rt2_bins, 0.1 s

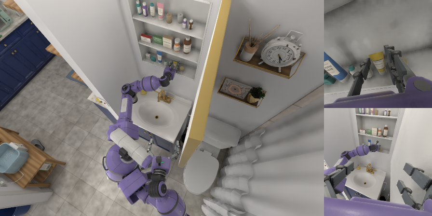R 321 -34 1557, 41 87 -28, 88 -45 -12, 128. L 624 629 1344, 61 74 -27, 75 -65 -9, 48. Camera 291 -248 2448, 8 42 -90, 95 -30 -6

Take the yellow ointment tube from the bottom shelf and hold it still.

0 128 128 128 128 128 128 0 129 129 128 128 128 128 160
